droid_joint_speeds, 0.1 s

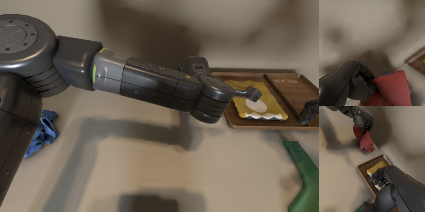R joints 123 104 -79 128 105 -78 3, 359 -356 943, 1 0 -100, 91 42 0, 55, tips 15 12 124, 21 82 125, 4 82 125, -12 82 122, -28 84 109. L joints 120 -1 -102 100 34 -90 105, 571 -96 926, 56 -2 -83, -83 3 -56, 0, tips 15 -44 122, 21 -59 125, 4 -58 126, -13 -52 122, -28 -54 110. Torso joints 140. Base. Head 0 36. Camera 198 25 1212, 66 -2 -76, 0 -100 2

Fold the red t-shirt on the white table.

[0.01, -0.01, 0.02, -0.01, 0.01, -0.02, 0.01, 0.43, 0.000, 0.000, 0.000, 0.000, 0.000, 0.000, 0.000, 0.000, 0.000, 0.000, 0.000, 0.000, 0.000, 0.000, 0.000, -0.01, -0.05, -0.04, 0.11, -0.06, -0.13, 0.08, 1.00, 0.000, 0.000, 0.000, 0.000, 0.000, 0.000, 0.000, 0.000, 0.000, 0.000, 0.000, 0.000, 0.000, 0.000, 0.000, -0.005, 0.000, 0.000, 0.00, 0.00, 0.00]
